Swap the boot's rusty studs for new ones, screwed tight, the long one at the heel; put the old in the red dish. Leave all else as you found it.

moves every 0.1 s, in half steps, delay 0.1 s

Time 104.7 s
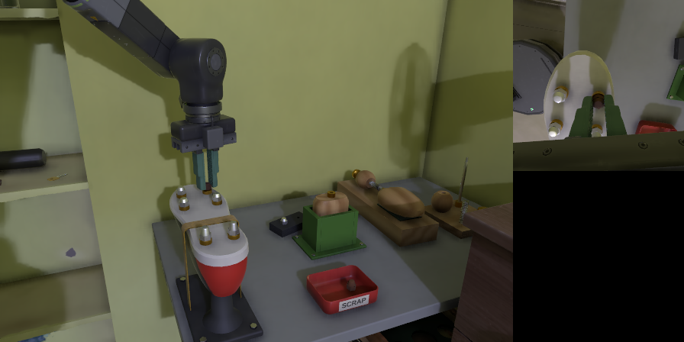C520 R475571427500600500577500564014e426450380

R498500499500388500500
R499500497500388500500
R497500497500388500500
R497500497499388502500
R497500497499388502500
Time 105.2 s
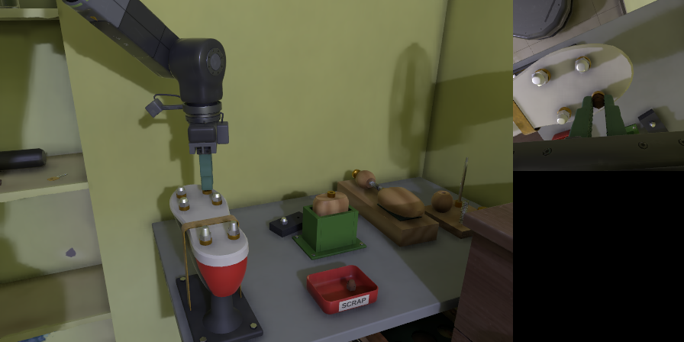C520 R475571428501600500483500599014e426450380

R497500497499388502500
R498500495500388500500
R498500495500388500500
R498500495498388499500
R498500495497388501500
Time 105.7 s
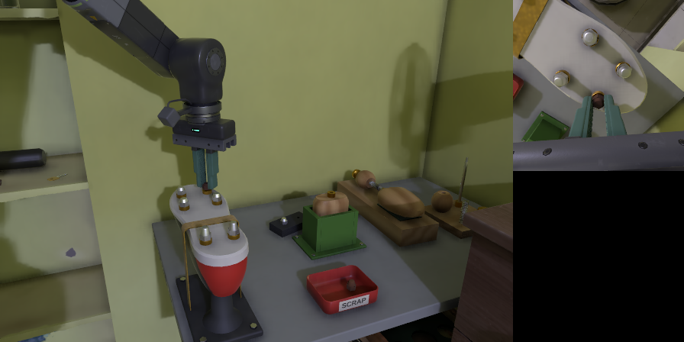C520 R475571428500600501407500536014e426449380

R500500494497388501500
R500500494500390500500
R500500494500390500500
R500500494498388499500
R502500494498388499500
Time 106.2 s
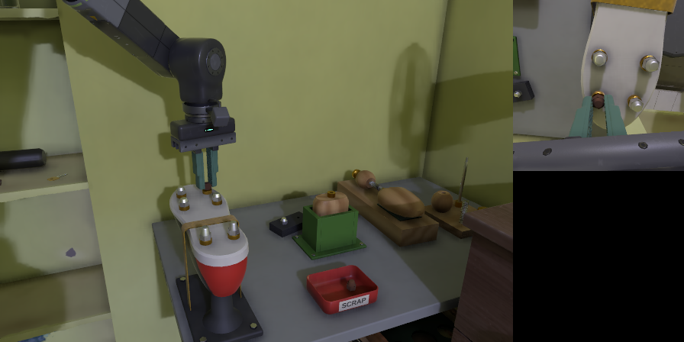C520 R475571428500600501421500438014e426449380

R502500494500388500500
R502500494500388500500
R501500496501388498500
R501500496499388497500
R503500497501390498500
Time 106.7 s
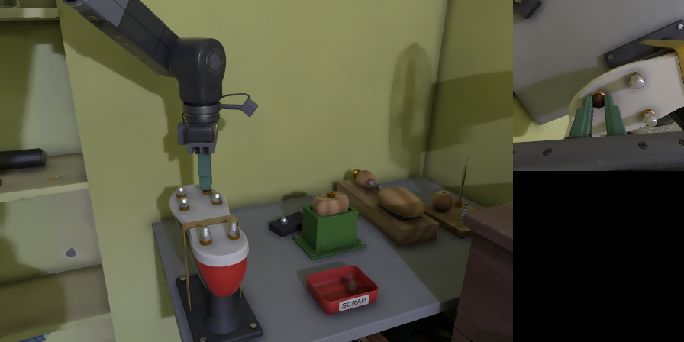C520 R475571427500600500513500401014e426449380

R503500497500406500500
R503500497500426500511
R503500499501458498500
R503500499501486498500
hold
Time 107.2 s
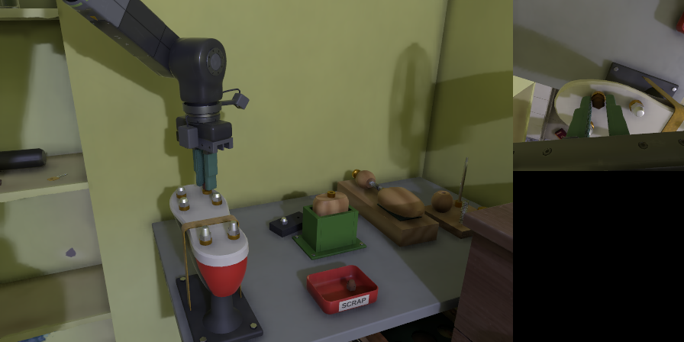C520 R475571427500600500571500429025e426450380

R499498497500508500500
R499498497500546500500
R499498497500588500500
R498498499500608500500
R498498499500612500500
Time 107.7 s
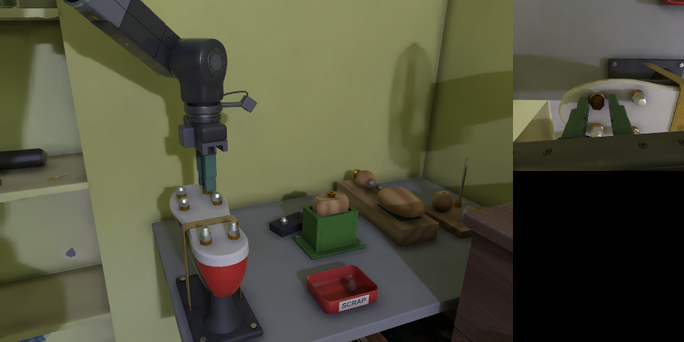C520 R475571427500600500535500406025e426450380

R499498497498612499500
R499500497498612499500
R498500499500612500500
R498498499501612498500
R501498498500612500500
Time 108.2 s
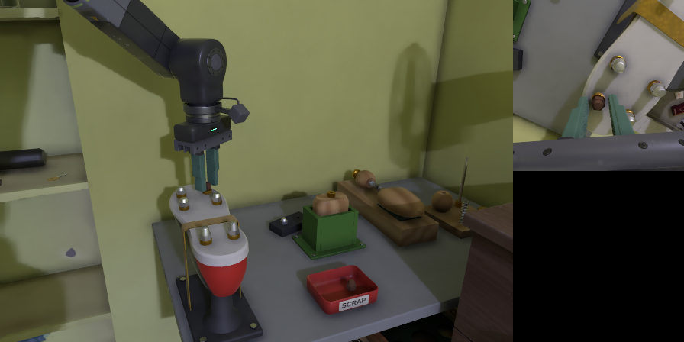C520 R475571427500600500437500422025e426450380

R499498497500612500500
R499500497500612500500
R498498499500612500500
R498498499500612500500
R498500499500612500500
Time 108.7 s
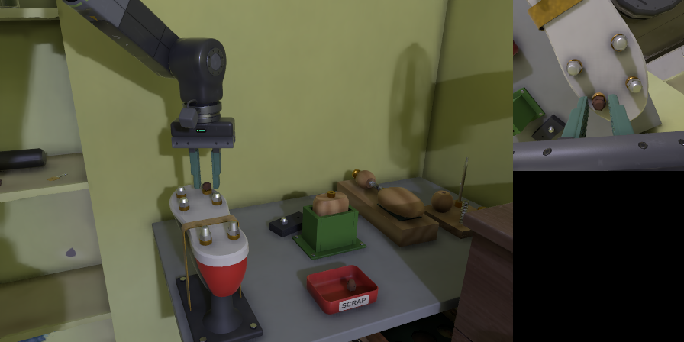C520 R475571427500600500401500515025e426449380

R498500499500610500500
R499498497500610500500
R499498497500612500500
R499498497500612500500
R500500500500612500500
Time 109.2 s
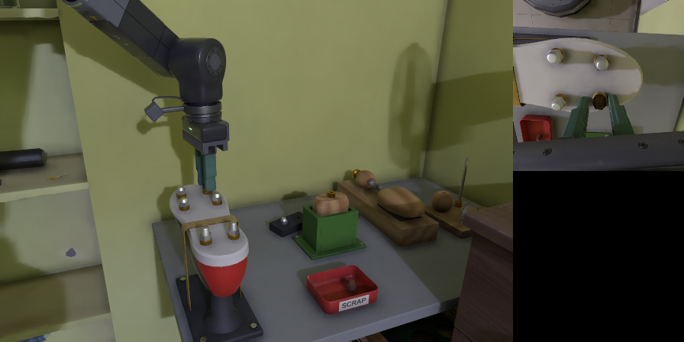C520 R475571427500600500462500593025e426449380

R500500500500612500500
R498498499500612500500
R499498497500612500500
R498498499500612500500
R498498499500608500500
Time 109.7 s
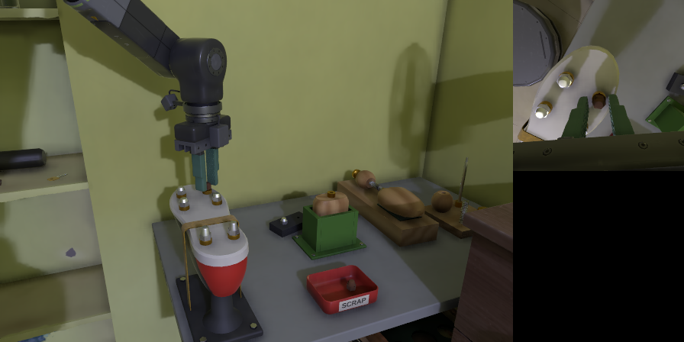C520 R475571427500600500561500579025e426450380

R498498499500594500500
R499498497501574498500
R501500498501542498500
R498500499500514500500
hold
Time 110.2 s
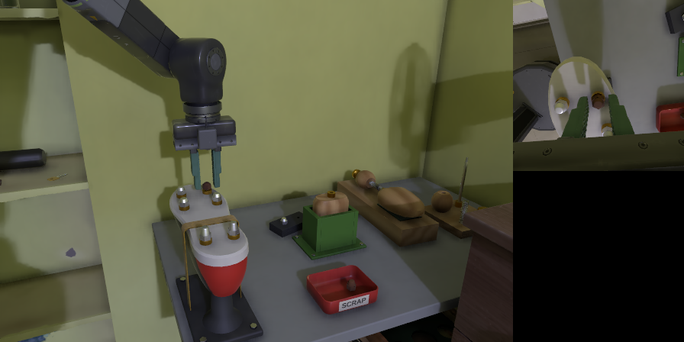C520 R475571427500600500596500526025e426449380

R499498497500500500481
hold
hold
hold
hold
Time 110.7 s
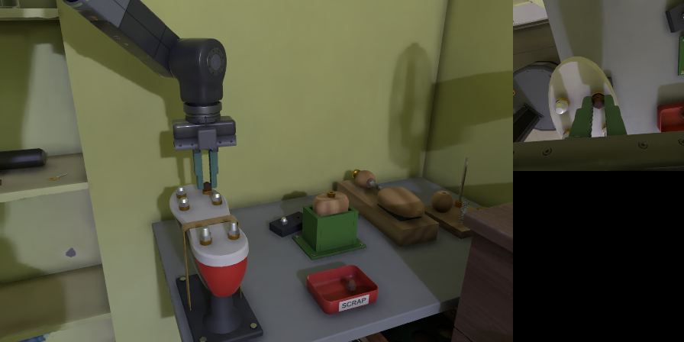C520 R475571427500600500597500526014e426450380

hold
R500498500500456500500
R500498500500410500500
R498498499502392501500
R498498499502392501500
R498498499500392500500
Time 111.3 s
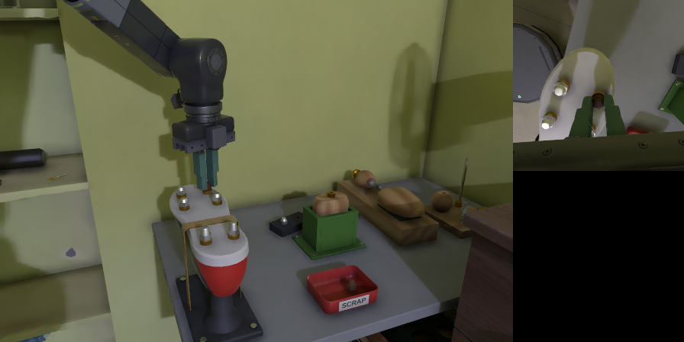C520 R475571427500600500563500577014e426450380

R498498499500390500500
R497496497500390500500
R497496497500392500500
R497496497499392502500
R497496497499392502500
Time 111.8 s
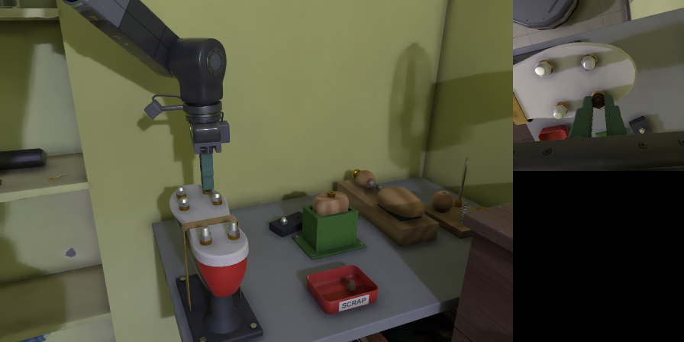C520 R476571428500600500468500595014e426449380

R498496495498390499500
R498496495498390499500
R498496495498392499500
R498496495500392500500
R499496493500390500500
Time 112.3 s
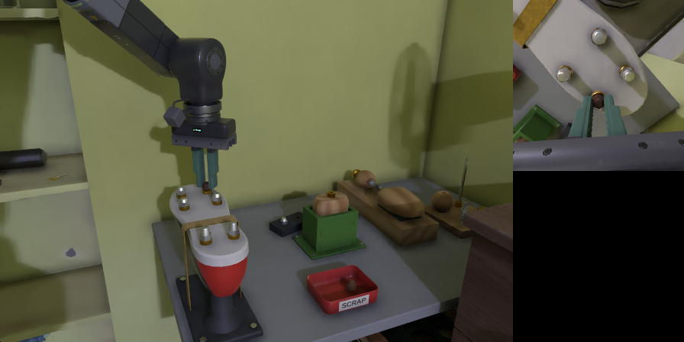C520 R475571428500600500403500524014e426449380

R500496494498392499500
R500494494498392499500
R500494494498390499500
R500494494498390499500
R502494494498392499500
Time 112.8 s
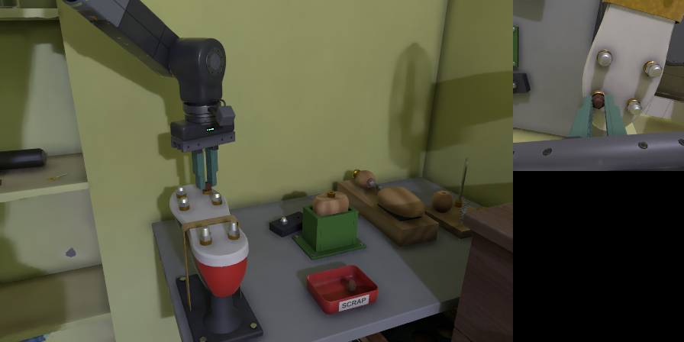C520 R475571428500600500429500430014e426449380

R502494494500392500500
R502494494501394498500
R503494497501414498500
R503494497498438499500
R501498496498466499500
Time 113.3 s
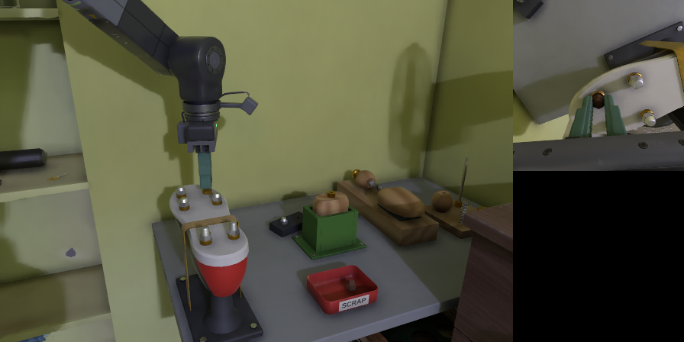C520 R475570427500600500510500400014e426449380

hold
hold
hold
R501468498502516501500
R509444495502536501500
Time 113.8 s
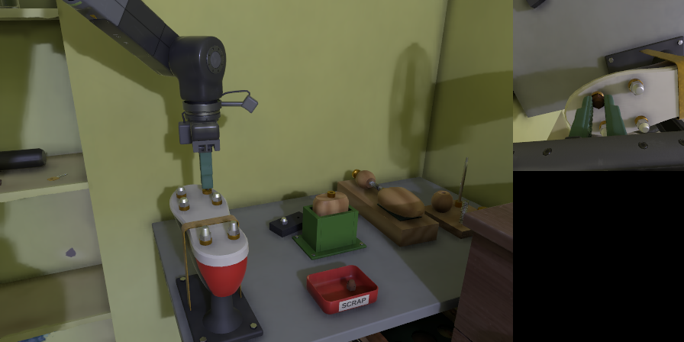C520 R475570427500600500518500402014e426449380

R539462479500562500500
R570502465498582499500
R590530458500588500500
R593538455500586500500
R593540455500584500500
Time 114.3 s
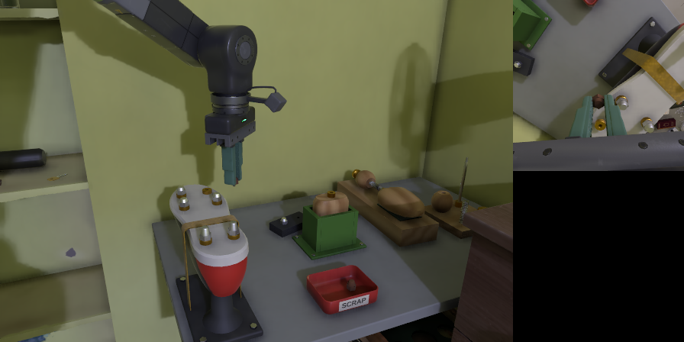C520 R491567420500600500454500411014e431450376

R591542455499582497500
R591542455499582497500
R591542456498582499500
R591544456500584500500
R588546458501584498500
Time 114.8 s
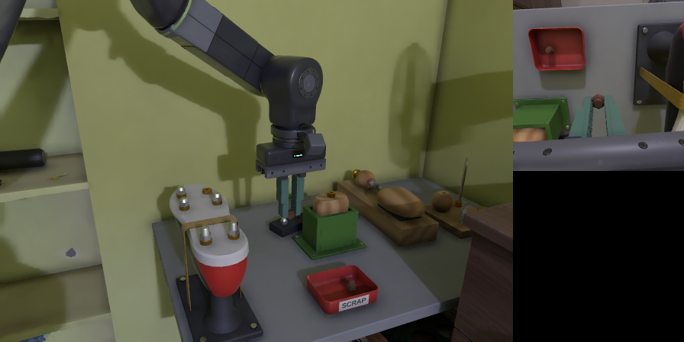C520 R516579409499600500405499468014e450460377

R578554460499582497500
R565562468499578497500
R537560483501560498500
R510550496501538498500
R496528499500518500500
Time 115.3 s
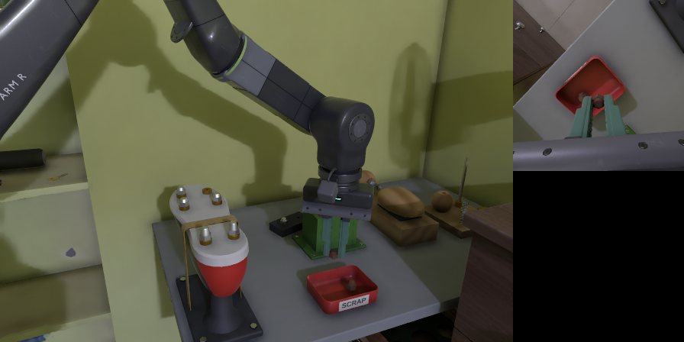C520 R533594401500600500406500533014e466474377

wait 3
R497498501
hold
R497498501
R497498503
hold
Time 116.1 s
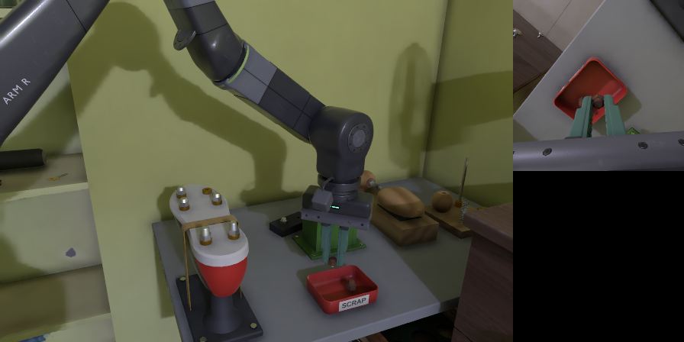C520 R533597401500600500407500538014e467476378

hold
hold
R496520499
R496544499
R496560500
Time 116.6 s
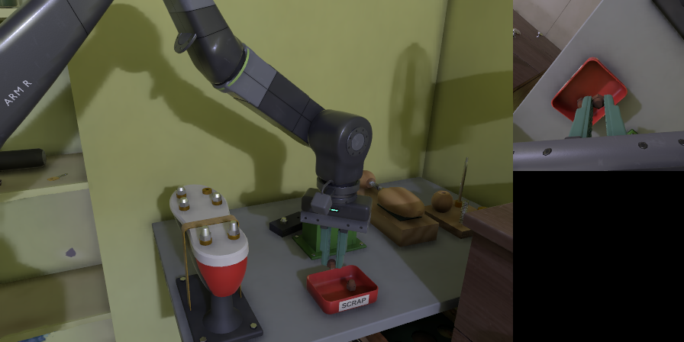C520 R532600401499600500407499538014e468477379

R496560500
R496550500
R496534499501500498510
R498514499501500498509
hold
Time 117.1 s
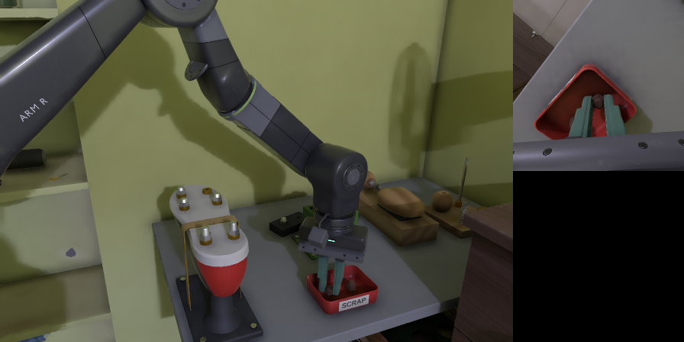C520 R532613402500600500407500538016e472485382

hold
hold
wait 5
R498466499500498500500
R498430499500496500500
R496402499500486500500
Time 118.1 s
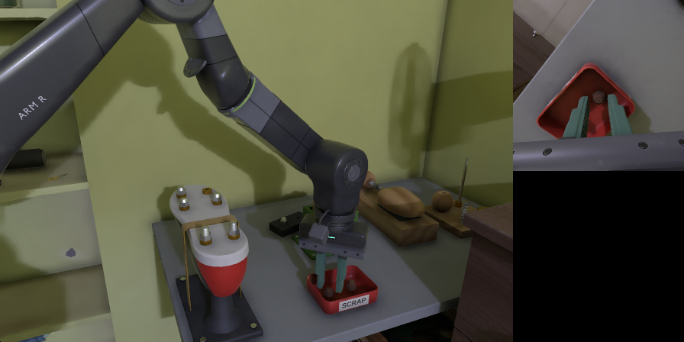C520 R532608402500600500407500537023e472484382

R495396507500476500500
R490406537500468500500
R481426568500464500509
R474450591498464499500
R473468601500468500500
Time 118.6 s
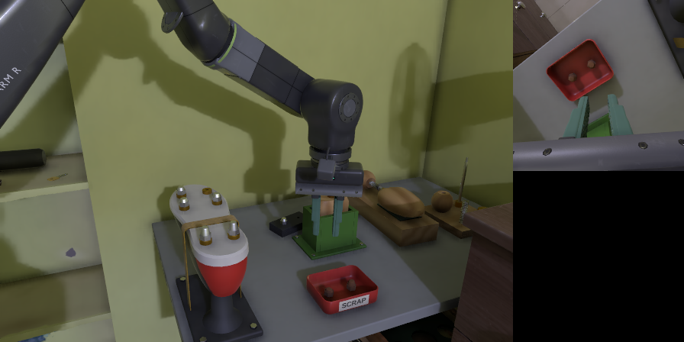C520 R530585411500600500401500512024e462472380

R471478605500470500500
R471480605500468500500
R471480605500468500500
R471482605500470500500
R470482607502470501500
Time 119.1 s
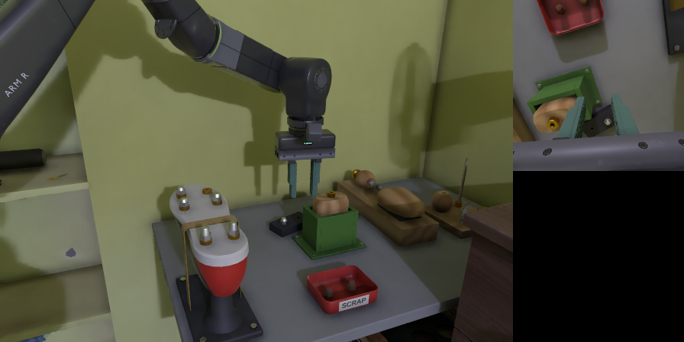C520 R522580440500600499402500483032e455476392

R471490605502468501500
R475516595500464500500
R479548580500460500500
R485578548502464501500
R493590517503470499500
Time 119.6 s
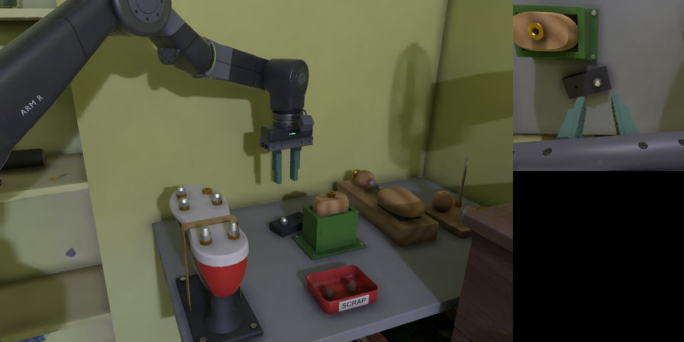C520 R516585465500600499413499452032e452489406

R498580499503478499500
R499556497500486500500
R501528498500492500500
hold
hold
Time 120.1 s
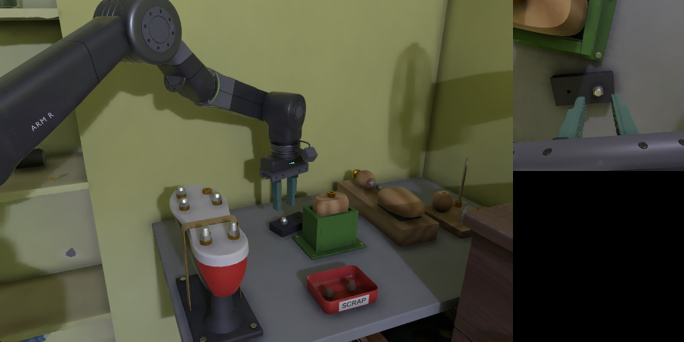C520 R515601466500600499421500439032e454499411

hold
R498498499
hold
R498512499
R498534499
R498546499
R498542499
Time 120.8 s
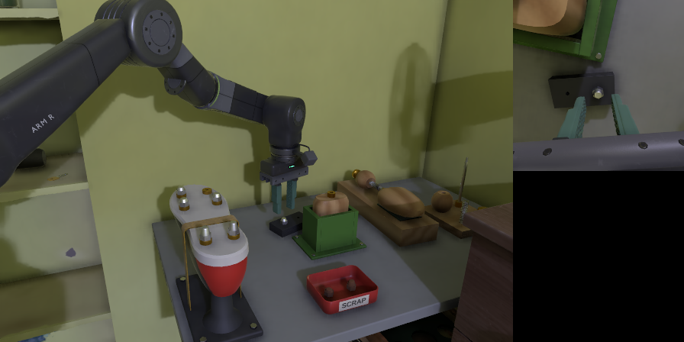C520 R515604465500600500421500439032e455501412

R498528499
hold
hold
hold
R499498497500500500474
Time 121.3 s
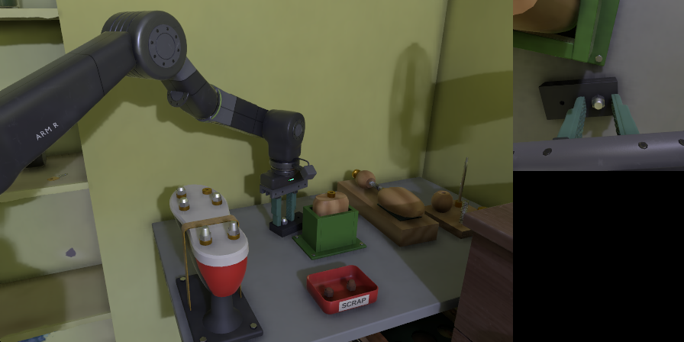C520 R515611466500600500421500439032e455505413

hold
hold
hold
hold
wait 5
R498466499501488498500
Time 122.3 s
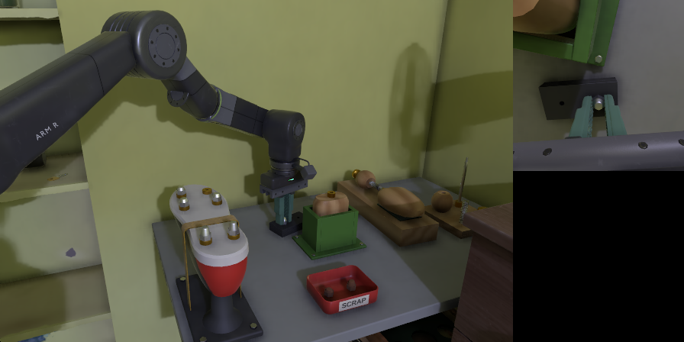C520 R515611465500600499421500439014e456505413

R498432499503476499500
R495404496502458501500
R489398489499440502500
R470404473498430499500
R449416454500428500500
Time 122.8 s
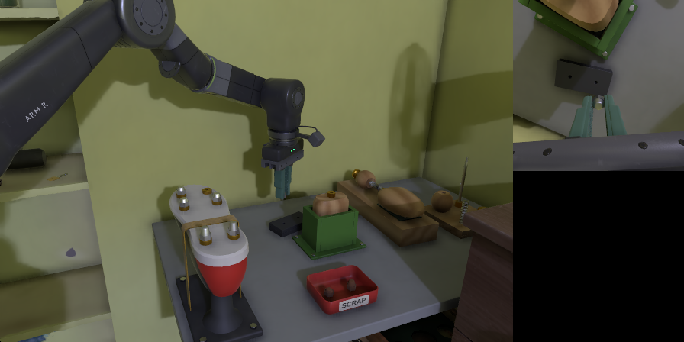C520 R514591464500600500448500414014e453493409

R436432440500428500500
R430444433500432500500
R426452432499434502500
R425454429497434501500
R425454429498434499500
